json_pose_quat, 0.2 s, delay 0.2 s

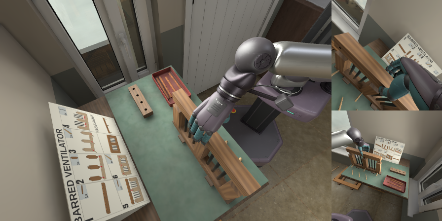R 605 -70 253, -1 0 -100, 100 -4 -1, 33, tips 16 22 124, 21 71 126, 4 68 125, -12 65 121, -28 67 109. Base. Camera 812 0 707, -33 -42 -85, -72 69 -6
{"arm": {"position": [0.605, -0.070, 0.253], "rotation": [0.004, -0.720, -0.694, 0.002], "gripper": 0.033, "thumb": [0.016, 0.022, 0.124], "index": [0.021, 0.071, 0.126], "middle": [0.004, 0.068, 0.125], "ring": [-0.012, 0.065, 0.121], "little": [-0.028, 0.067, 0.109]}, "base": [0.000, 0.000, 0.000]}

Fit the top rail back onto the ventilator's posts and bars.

{"arm": {"position": [0.606, -0.071, 0.248], "rotation": [0.000, -0.720, -0.694, 0.004], "gripper": 0.018, "thumb": [0.017, 0.045, 0.118], "index": [0.021, 0.057, 0.122], "middle": [0.004, 0.060, 0.122], "ring": [-0.012, 0.062, 0.121]}}
